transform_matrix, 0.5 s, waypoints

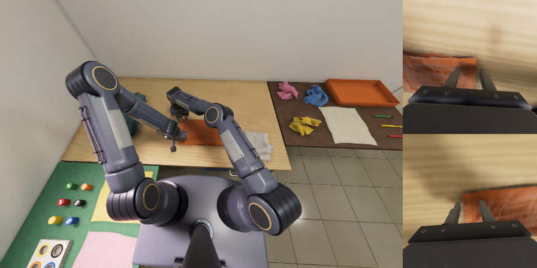R 565 155 798, 0 -7 -100, 0 -100 7, 45. L 418 155 798, 24 -7 -97, 1 100 -7, 47. Base. Head 3 60. Camera 40 5 1544, 49 2 -87, 5 -100 0
right matrix: 1.000 0.002 -0.001 0.565 0.002 -0.997 -0.071 0.155 -0.001 0.071 -0.997 0.798; gripper: 0.045
left matrix: -0.972 0.015 0.236 0.418 -0.001 0.998 -0.067 0.155 -0.237 -0.066 -0.969 0.798; gripper: 0.047
base: 0.000 0.000 0.000
head: 0.051 1.052

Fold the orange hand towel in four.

right matrix: 1.000 0.002 0.000 0.564 0.002 -0.998 -0.071 0.156 0.000 0.071 -0.998 0.775
left matrix: -0.971 0.015 0.237 0.417 -0.001 0.998 -0.067 0.157 -0.238 -0.065 -0.969 0.777
head: 0.054 1.052
